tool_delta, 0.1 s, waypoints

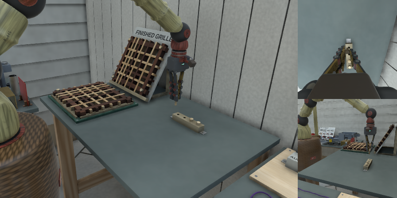R 134 415 1042, 1 100 0, 78 -1 62, 15. Base. Camera 1386, 1 39 92, 100 -2 0

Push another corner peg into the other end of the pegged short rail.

R600484497500501498485 B500501500
